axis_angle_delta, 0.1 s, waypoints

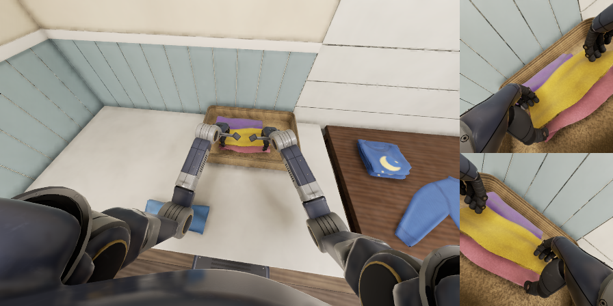R 607 -92 62, 14 7 -99, 99 8 14, 56, tips 15 11 124, 21 82 125, 4 82 126, -13 83 122, -28 84 109. L 603 103 63, 14 -8 -99, -99 7 -14, 56, tips 15 -11 124, 21 -82 126, 4 -82 125, -12 -83 122, -28 -85 110. Base. Head 8 55. Camera 106 10 662, 57 8 -82, 14 -99 0

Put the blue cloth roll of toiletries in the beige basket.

right position: -0.5 0.0 0.1; rotation: 0.64 0.76 -0.09 0.2; gripper: 5.7; thumb: 0.0 0.0 0.0; index: -0.1 0.1 0.0; middle: 0.0 0.0 0.0; ring: 0.0 0.0 0.0; little: 0.0 0.0 0.0
left position: -0.5 0.0 0.0; rotation: 0.16 0.98 0.09 1.5; gripper: 5.5; thumb: 0.0 0.0 0.0; index: 0.0 0.0 0.0; middle: 0.0 0.0 0.0; ring: 0.0 0.0 0.0
base: 0.0 0.0 0.0
head: 0.1 -0.9
